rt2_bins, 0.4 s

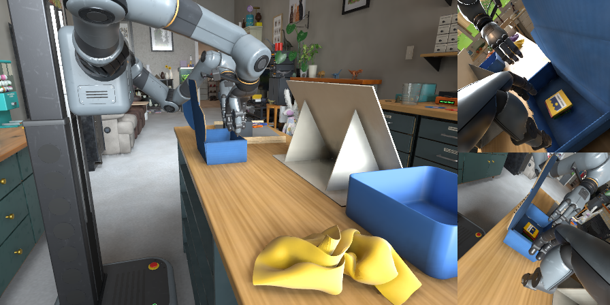R 421 -255 938, 1 1 -100, 4 100 1, 37, tips 16 20 124, 26 73 124, 6 73 124, -15 73 121. L 456 -8 932, 0 0 -100, 9 100 0, 78, tips 16 1 124, 28 -93 125, 6 -94 125, -13 -40 66. Base. Camera 194 -1040 1096, 25 93 -27, 97 -26 -1

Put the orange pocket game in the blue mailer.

0 128 128 128 128 128 128 157 128 128 128 128 128 128 128 128 128 128 128 128 167 188 139 127 124 153 48 128 128 128 128 128 128 128 128 128 128 128 128 128 128 128
